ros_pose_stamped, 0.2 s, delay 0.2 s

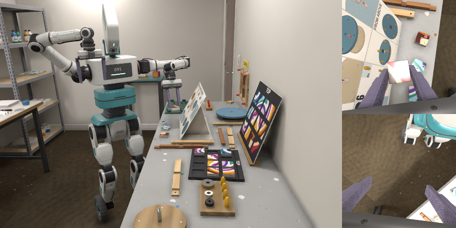R 307 -211 368, 0 0 -100, 0 100 0, 128. L 429 263 155, 40 -12 -91, -28 -96 1, 50. Base. Camera 1847 -608 633, -82 49 -31, 52 85 -4
right_pose: {position: {x: 0.3069, y: -0.2115, z: 0.3681}, orientation: {x: 0.000, y: 1.000, z: 0.000, w: 0.001}}
right_gripper: {position: 0.1280}
left_pose: {position: {x: 0.4287, y: 0.2629, z: 0.1553}, orientation: {x: 0.967, y: -0.136, z: 0.212, w: 0.034}}
left_gripper: {position: 0.0501}
base: {forward: 0.0000, left: 0.0000, turn_left: 0.000}

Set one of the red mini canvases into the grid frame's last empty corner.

right_pose: {position: {x: 0.3066, y: -0.2115, z: 0.3678}, orientation: {x: 0.000, y: 1.000, z: 0.000, w: 0.000}}
left_pose: {position: {x: 0.4320, y: 0.2594, z: 0.1133}, orientation: {x: 0.967, y: -0.135, z: 0.216, w: 0.035}}
left_gripper: {position: 0.0451}
